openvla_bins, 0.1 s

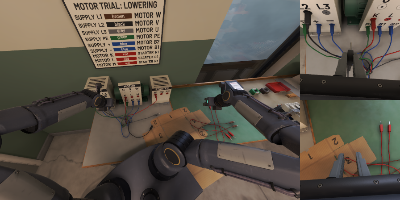R 377 29 658, 2 19 98, 100 3 -3, 24. L -265 34 657, -1 19 98, 100 -2 2, 11. Base. Head -31 52. Camera 749, 0 -62 -78

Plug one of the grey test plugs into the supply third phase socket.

128 128 128 128 128 128 56 114 124 137 128 125 124 0 128 128 128 128 128
